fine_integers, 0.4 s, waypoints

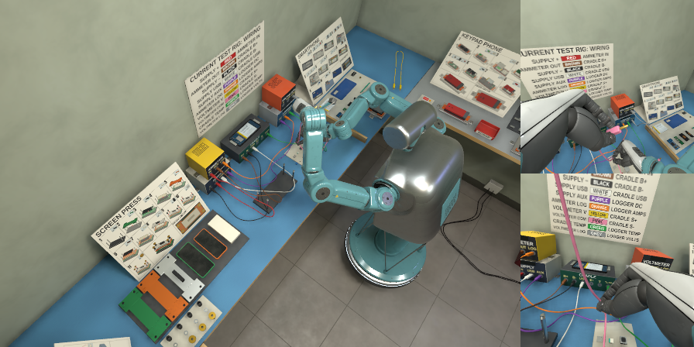R 590 188 151, 29 52 -81, 95 -26 18, 0, tips 16 41 125, 17 51 125, 6 45 63. L 535 231 438, -3 -62 -78, -100 6 0, 0, tips 8 -35 124, 17 -54 126, 6 -46 63. Base. Camera 76 1067 1474, 35 -40 -85, -77 -64 -1
59040,18844,15095,-21641,-17542,-8447,0,1558,4061,12481,1663,5090,12545,618,4490,6308,53512,23084,43835,17757,-18781,6213,0,827,-3510,12360,1685,-5438,12586,625,-4556,6280,0,0,0

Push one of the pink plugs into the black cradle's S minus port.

56728,17976,17649,-21229,-17534,-7814,0,1603,5287,12045,1819,3975,12122,619,4492,6297,51772,23132,46746,17476,-18266,6833,25,1257,-4457,12104,1831,-4457,12279,623,-4558,6271,-5,8,1
